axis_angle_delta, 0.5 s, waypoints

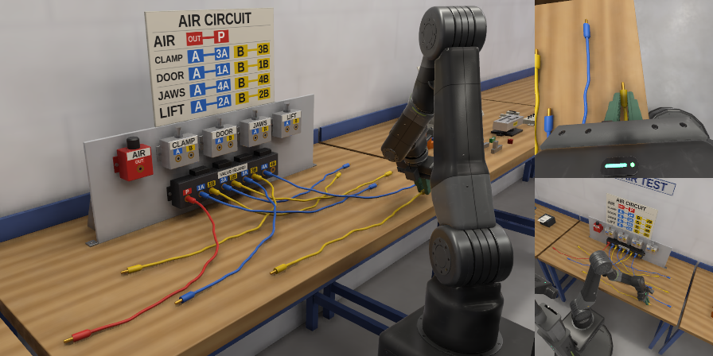R 398 -356 31, 4 -50 -87, -100 -8 0, 12. Base. Camera -362 846 555, 73 -59 -34, -64 -77 -1

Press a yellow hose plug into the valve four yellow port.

position: 6.8 6.3 4.3; rotation: 0.00 0.00 1.00 22.4; gripper: 0.0
